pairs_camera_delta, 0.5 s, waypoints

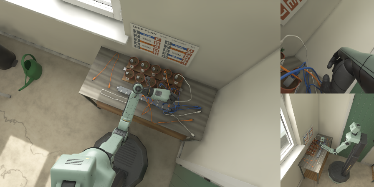R 220 39 1394, 61 39 69, 74 5 -68, 12, tips 23 34 129, 23 79 131, 8 52 89, -13 48 79. Base. Camera 1519, 0 -24 -97

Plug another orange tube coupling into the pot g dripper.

position x=+65 y=+56 z=+21 rotation rx=+22.0 ry=+3.3 rz=+23.3 grip=+1 thumb thumb_x=+0 thumb_y=+0 thumb_z=+0 index index_x=+0 index_y=+0 index_z=+0 middle middle_x=+0 middle_y=+0 middle_z=-1 ring ring_x=+0 ring_y=+0 ring_z=+0 | base forward=+0 left=+0 turn_left=+0.0
